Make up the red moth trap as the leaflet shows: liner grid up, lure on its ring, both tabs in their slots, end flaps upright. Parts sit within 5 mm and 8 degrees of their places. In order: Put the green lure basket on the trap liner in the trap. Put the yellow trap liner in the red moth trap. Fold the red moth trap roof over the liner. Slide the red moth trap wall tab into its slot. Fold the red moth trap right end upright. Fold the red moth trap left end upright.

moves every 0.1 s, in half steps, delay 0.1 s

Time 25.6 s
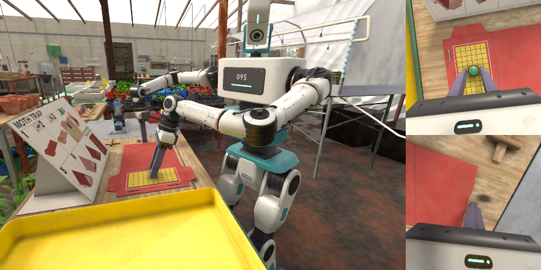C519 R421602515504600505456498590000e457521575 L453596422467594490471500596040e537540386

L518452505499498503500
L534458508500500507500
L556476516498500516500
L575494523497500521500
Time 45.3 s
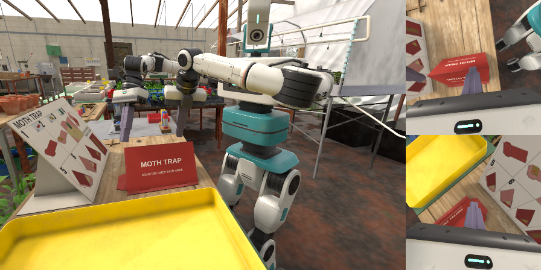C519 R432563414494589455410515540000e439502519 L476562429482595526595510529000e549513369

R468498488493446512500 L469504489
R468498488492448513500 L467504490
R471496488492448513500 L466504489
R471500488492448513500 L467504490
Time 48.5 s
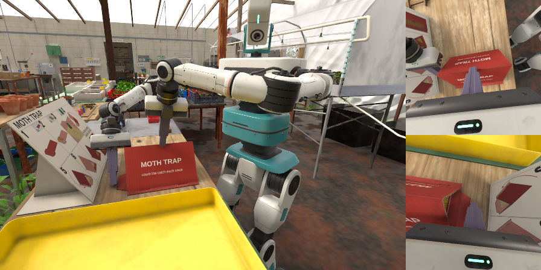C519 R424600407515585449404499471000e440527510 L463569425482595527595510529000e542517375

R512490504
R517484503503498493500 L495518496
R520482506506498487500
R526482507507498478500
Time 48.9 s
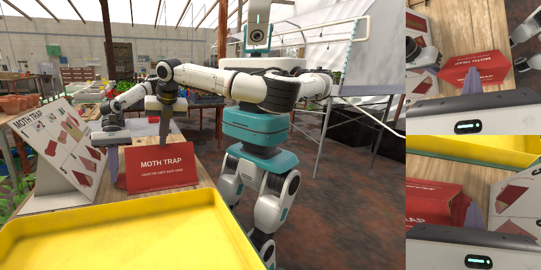C519 R425597408517585449404502471000e439526511 L463569425482594527595510529000e542517375

R532488508510498472500
R535498506513498465500
R537506502513498462500
R538514499512498463500
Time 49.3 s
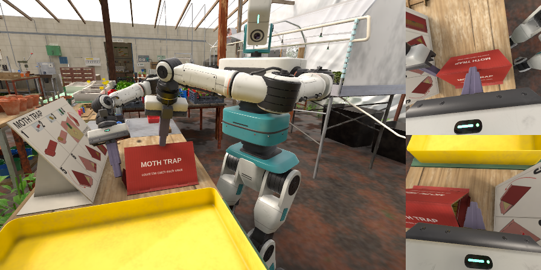C519 R430594409535582456407525472000e441527504 L463569425482595527595510529000e542517375

R533514495510498467500
R528514496507498471500
R527516494506500477500
R526516495505500482500
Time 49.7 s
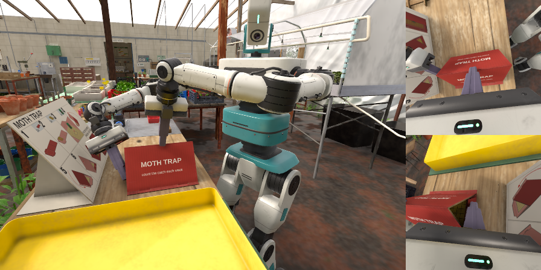C519 R436596409552576461415545474000e445532494 L463569425482595527595510529000e542517375

R522516497504500488500
R520514501503500491500
R520512501502498492500
hold
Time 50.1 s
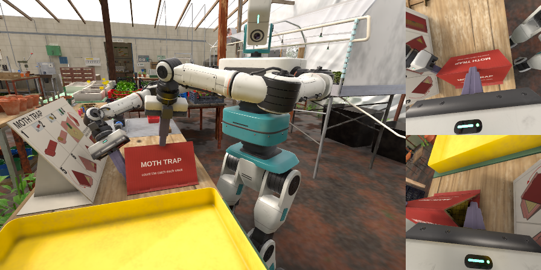C519 R439598409556573462417550475000e446533492 L463569425482595527595510529000e542517375

hold
R510508501
hold
hold
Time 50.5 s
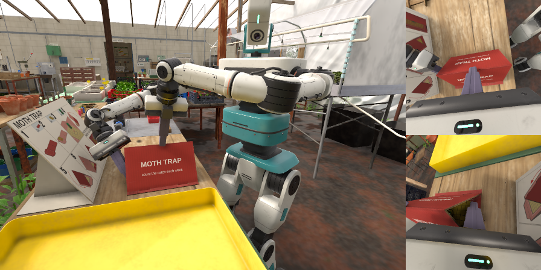C519 R440598409557573462418551475000e446534493 L463569425482594527595510529000e542517375

hold
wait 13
R503504498
R492498496499500506500
R481490493495500515500
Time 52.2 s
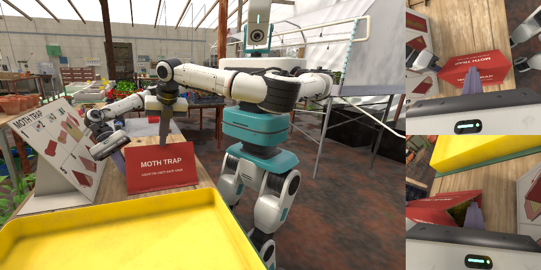C519 R439598409555574462416548474000e446533493 L463569425482594527595510529000e542517375

R470484494494500523500
R466480499492500527500
R464480500491500530500
R463482498491500530500
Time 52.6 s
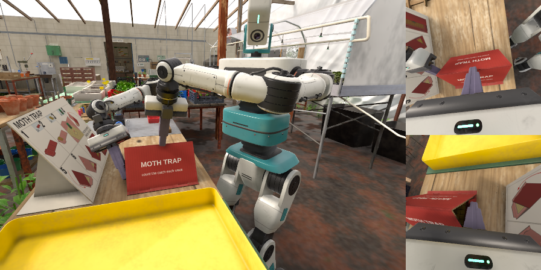C519 R433594409540581457409530472000e442528502 L463569425482594527595510529000e542517375

R461482495491500530500
R455482494490500528500
R456480491492500524500
R462482489493500519500
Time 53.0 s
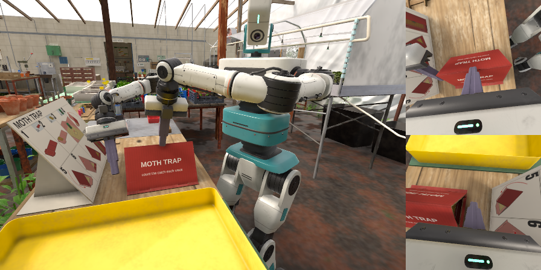C519 R424589407522585452405508471000e440524508 L463569425482594527595510529000e542517375

R477490491
R491498497499500503500
hold
hold
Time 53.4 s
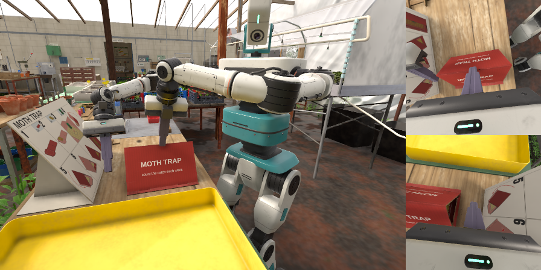C519 R421587406518585450405503470000e440523508 L463569425482594527595510529000e542517375

R497504499
hold
R496492505500500500500 L496508498
R492472517 L496490498
R487448535499500503540 L498472494498500501540
R485430553501502504540e490458557 L506458491498500501540
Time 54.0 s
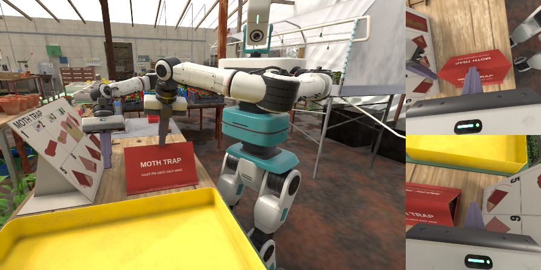C519 R420581410518585450404502471000e439520513 L463567425482595527595510529000e542515375

R485430572503506505540e494454571 L519456478500500500540
R485442586507510503540 L532460462500500500540
R487458597511514502540 L542464448500500500540
R487468600513516501540 L547464445500500500540
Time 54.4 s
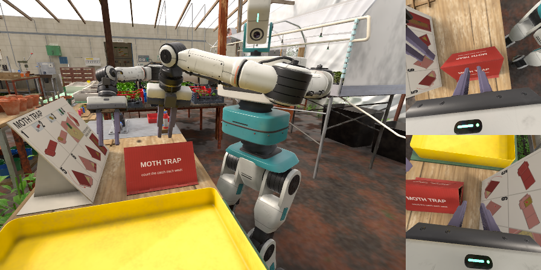C519 R416567431510588454402500479073e438511530 L470557415481595526595511529051e549511370

R490474590511514502540 L542466448500500500540
R492482572508512502540 L536472457499500498540
R494490545507508500526 L525482469501500497540
L510494486502500499526
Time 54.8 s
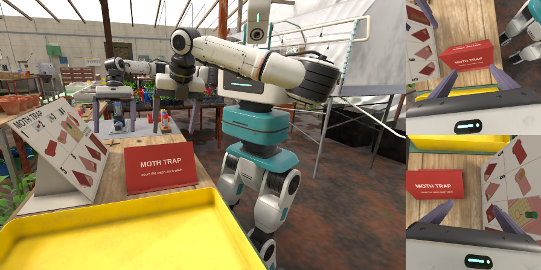C519 R414564444505590458401500487128e440509542 L477551408481595526595511529121e557509365

R499500503
hold
hold
hold
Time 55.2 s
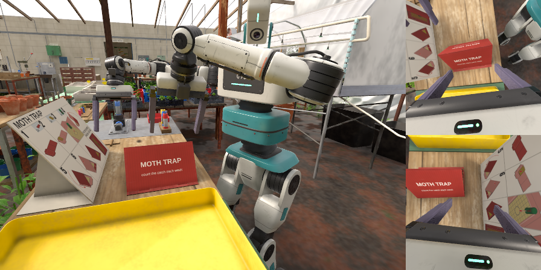C519 R414564445506591458401500487128e440509542 L477551407482595527595510529128e557509364

hold
R502500499 L500500500
hold
hold
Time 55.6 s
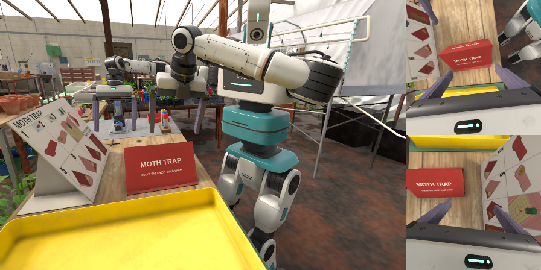C519 R415564444506591458401500487128e440509542 L477551407482595527595510529128e557509364

hold
hold
hold
hold
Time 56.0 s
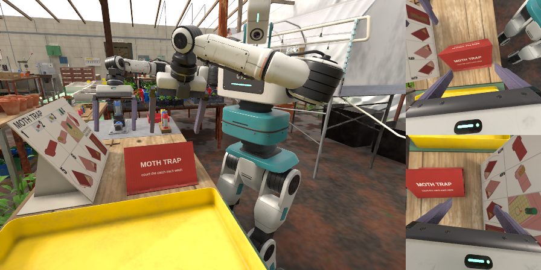C519 R415564444506591458401500487128e440509542 L477551407482595527595510529128e557509364

done
